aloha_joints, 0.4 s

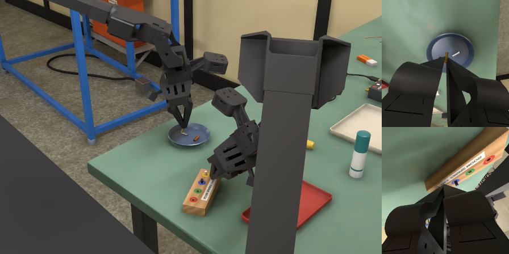R joints 35 33 97 55 50 -94, 383 -86 35, -19 64 -75, -98 -10 17, 0. L joints 46 39 72 -2 58 11, 451 74 48, 16 -12 -98, 59 81 0, 4. Camera -131 -614 582, 56 65 -52, 75 -66 -1
[0.805, 0.685, 1.249, -0.042, 1.011, 0.199, 0.06, 0.612, 0.571, 1.698, 0.962, 0.872, -1.641, 0.00]

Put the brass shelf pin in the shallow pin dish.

[0.807, 0.707, 1.271, -0.041, 0.967, 0.200, 0.00, 0.612, 0.571, 1.698, 0.962, 0.872, -1.641, 0.00]
